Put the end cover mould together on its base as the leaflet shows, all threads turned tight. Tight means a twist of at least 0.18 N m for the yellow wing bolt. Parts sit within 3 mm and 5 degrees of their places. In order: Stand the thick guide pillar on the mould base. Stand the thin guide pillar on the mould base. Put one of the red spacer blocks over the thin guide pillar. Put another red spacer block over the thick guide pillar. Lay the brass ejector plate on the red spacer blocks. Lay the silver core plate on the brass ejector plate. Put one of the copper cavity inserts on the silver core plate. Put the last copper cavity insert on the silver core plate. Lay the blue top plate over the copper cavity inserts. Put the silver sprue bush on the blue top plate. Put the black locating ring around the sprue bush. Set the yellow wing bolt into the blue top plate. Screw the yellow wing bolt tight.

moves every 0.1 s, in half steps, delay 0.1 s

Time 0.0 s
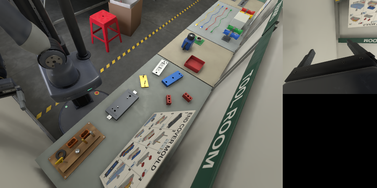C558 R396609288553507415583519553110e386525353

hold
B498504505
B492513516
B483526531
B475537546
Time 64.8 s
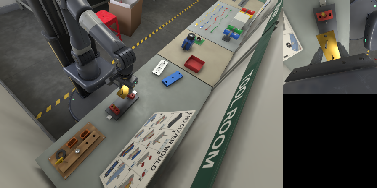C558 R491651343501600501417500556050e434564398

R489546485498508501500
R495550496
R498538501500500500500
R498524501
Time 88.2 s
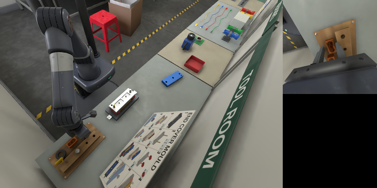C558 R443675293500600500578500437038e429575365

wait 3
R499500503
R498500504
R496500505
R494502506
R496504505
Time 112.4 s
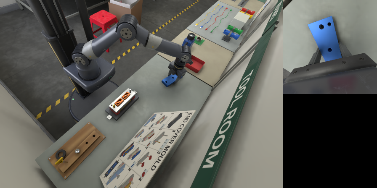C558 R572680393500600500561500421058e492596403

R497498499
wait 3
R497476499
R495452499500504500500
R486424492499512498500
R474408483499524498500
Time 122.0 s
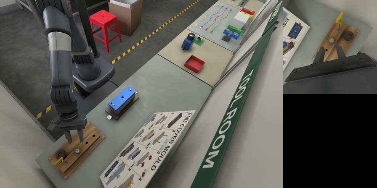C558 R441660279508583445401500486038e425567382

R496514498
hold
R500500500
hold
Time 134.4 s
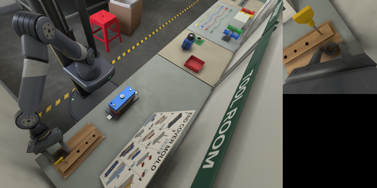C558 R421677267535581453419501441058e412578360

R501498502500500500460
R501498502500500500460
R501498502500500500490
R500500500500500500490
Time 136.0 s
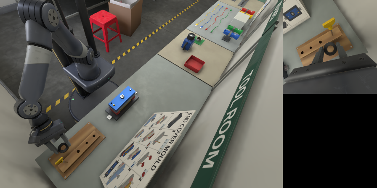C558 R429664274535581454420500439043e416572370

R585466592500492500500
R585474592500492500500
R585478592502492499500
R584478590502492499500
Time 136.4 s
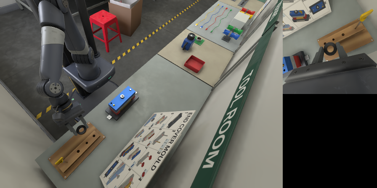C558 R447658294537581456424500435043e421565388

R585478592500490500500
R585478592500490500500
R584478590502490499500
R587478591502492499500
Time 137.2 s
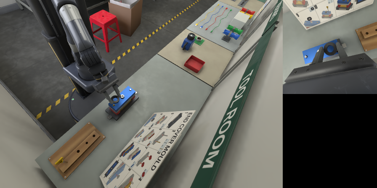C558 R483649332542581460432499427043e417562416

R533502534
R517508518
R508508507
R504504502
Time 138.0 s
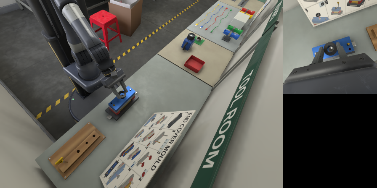C558 R489651338544581462434500425043e416562417

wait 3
R500502500
R500506500
R500508500
R500508500
R500510500
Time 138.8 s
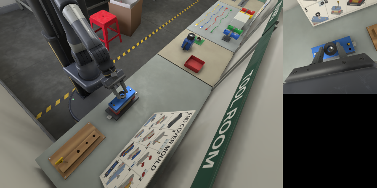C558 R489652338544581462434500425043e416562416

R498512501
R498510501
R499510498
R499512498
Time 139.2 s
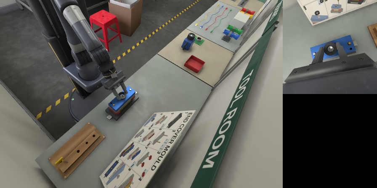C558 R489654338544581462434500425043e417562415

R499512498
R500508500
R500510500
R500508500
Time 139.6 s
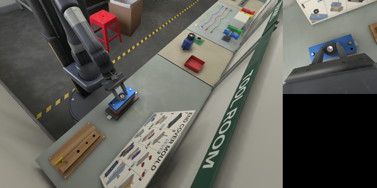C558 R489657338544581462434500425043e418562414

hold
R497504499501500502500
hold
hold
R500500500500500500500
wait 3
R499500498500500500511
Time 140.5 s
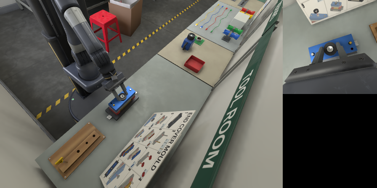C558 R489657338544581462434500425043e418562414

hold
hold
R500500500
hold
hold
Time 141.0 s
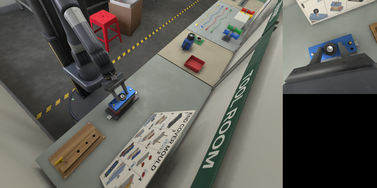C558 R489657338544581462434500425054e418562413

R490488506
R480474509501498502493
R471470498503492505500
R467476480504484507492
R460482459507472508500
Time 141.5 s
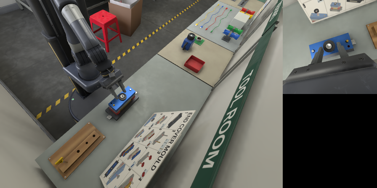C558 R486653339543583464436500423047e415562418

R452488440509460511493
R446492423507452517500
R440496412507448519493
R437496407506446522500
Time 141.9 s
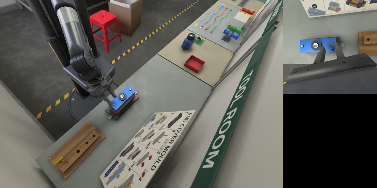C558 R476650327544588481460500408033e422562409

R434496402504442523500
R436496405501444522500
R432496403499444522500
R435496404496446521500
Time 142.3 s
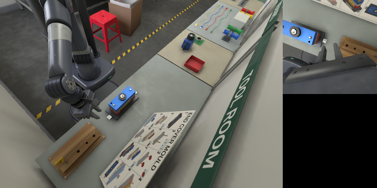C558 R460649304531595502506500400026e427568378

R434496402494444522500
R434494402491444521500
R435494399490446519500
R441494405488450516500
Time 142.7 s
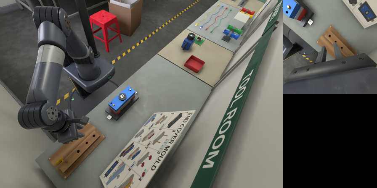C558 R445648282514599508546500411026e427579358

R447494415487454514500
R456494431488462511500
R465494444491470508500
R476496458492478507500
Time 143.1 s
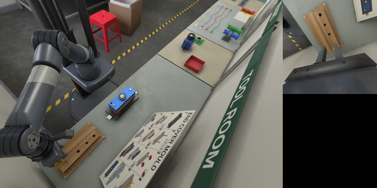C558 R435647266504600504570500428026e426587348

R485496474494486506500
R491496489497492502500
R496498498
R500498500
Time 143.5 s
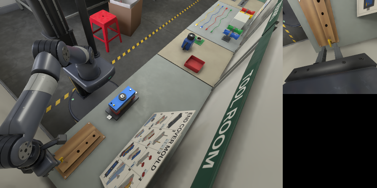C558 R431646260500600500578500438026e426591344

hold
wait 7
R499498503
hold
hold
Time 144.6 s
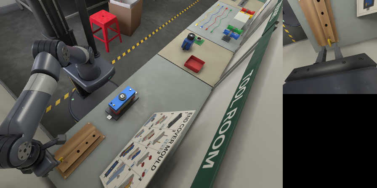C558 R431646260500600500578500437026e426591344

hold
R499514503
R500530504
R500536504
R501534502
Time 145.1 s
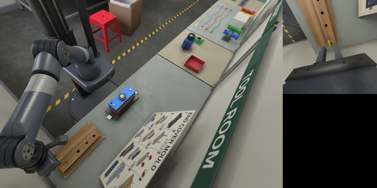C558 R431651260500600500578500437026e426591344

R500526500
R501518502
R499510503
hold
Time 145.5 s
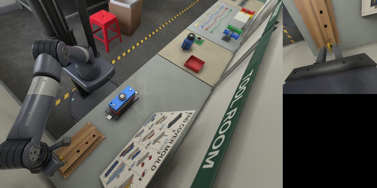C558 R431656260500600500578500437026e426591344

hold
R498498501500500500474
hold
R501498502
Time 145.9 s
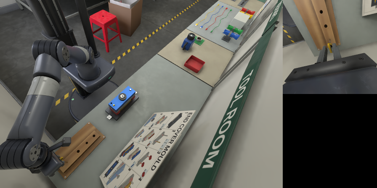C558 R431656260500600500578500437016e426591344

R501498502
hold
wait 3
R499480503
R500462504
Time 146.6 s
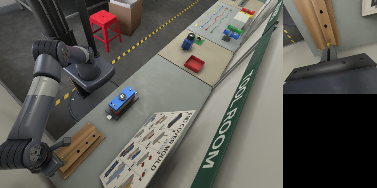C558 R431656260500600500578500437005e426591344

R506456510500502500500
R511462519
R517468529500502500500
R524472542500502500500
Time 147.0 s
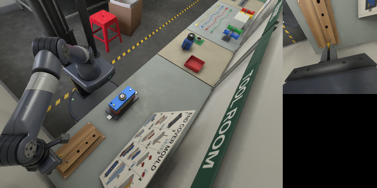C558 R432648262500600500577500437005e426589346

R539472563500504500500
R550472582500506500500
R560470599500506500500
R561472606500506500500
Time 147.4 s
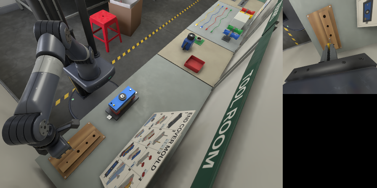C558 R440643274500600500575500434005e429579358

R564474606502508499500
R566474610502508499500
R564474606502508499500
R565474608500506500500
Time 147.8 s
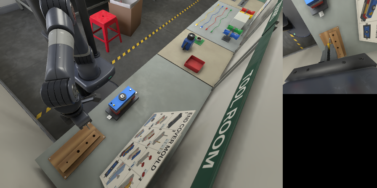C558 R454637297500600500572500430005e431568378

R561476601500506500500
R557478594502506499500
R549484580502506499500
R539492563502504499500
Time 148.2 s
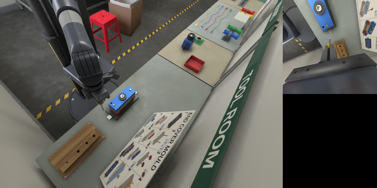C558 R468632320500600499568500427005e429564394

R525500539502504499500
R513508523
R506508510
hold
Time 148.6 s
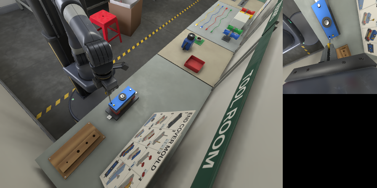C558 R474632329500600500566500425005e428563399

hold
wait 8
R499500498
hold
hold
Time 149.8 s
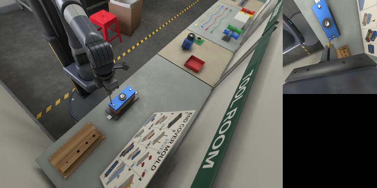C558 R474633330500600500566500425005e428563399

hold
R500502500
R499506498
R499508498
R499510498
R500510500
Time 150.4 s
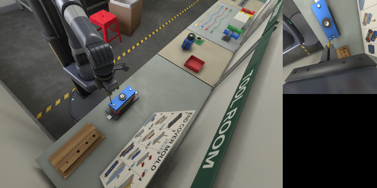C558 R474634329500600500566500425005e429563399

R498510501
R498510501
R500510500
R500510500
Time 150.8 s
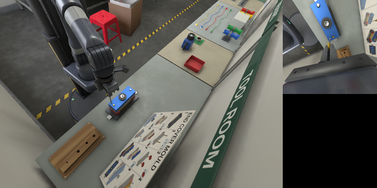C558 R474636329500600500566500425005e429563399

R498510501
R497510499
R499510498
R500510500
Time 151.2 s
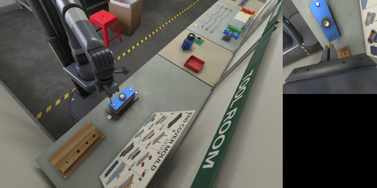C558 R474639329500600500566500425005e429563398

R498510501
R498514501
R500500500500500500500
hold
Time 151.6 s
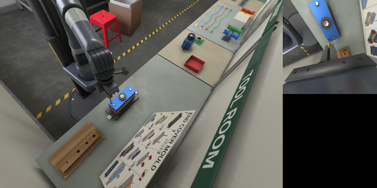C558 R474639329501600500566499425005e429563398

hold
hold
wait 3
R498498501501500502500
hold
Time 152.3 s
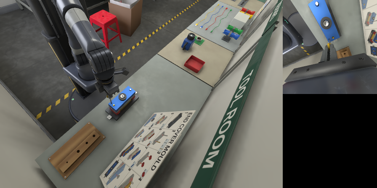C558 R474639329500600500566500425005e429563398

R500498500
R500498500
R500500500
R500506500
R498510501
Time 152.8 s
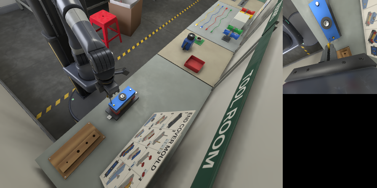C558 R474640329500600500566500425005e429563398

R498510501
R498510501
R500510500
R499510498
